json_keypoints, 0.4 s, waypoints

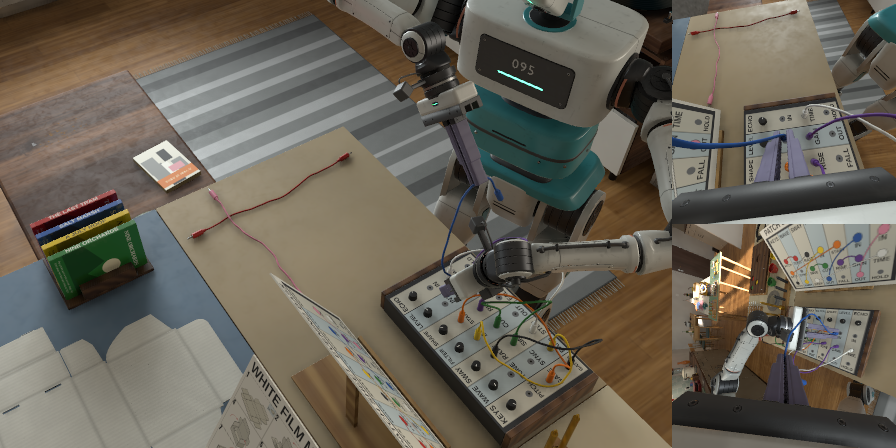R 406 61 376, 22 67 -70, -22 -67 -71, 3. L 461 73 112, -16 -47 -87, -95 31 0, 11. Base. Camera 1320 452 1325, -53 -41 -75, -62 79 0
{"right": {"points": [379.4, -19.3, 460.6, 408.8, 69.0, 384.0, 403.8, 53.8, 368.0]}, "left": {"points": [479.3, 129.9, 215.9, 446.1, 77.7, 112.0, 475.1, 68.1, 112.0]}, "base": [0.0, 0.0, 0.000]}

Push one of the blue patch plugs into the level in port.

{"right": {"points": [379.0, -20.1, 444.6, 408.2, 67.3, 367.0, 403.7, 53.7, 352.7]}, "left": {"points": [478.8, 129.7, 207.2, 450.9, 76.0, 103.1, 469.9, 69.7, 103.2]}}
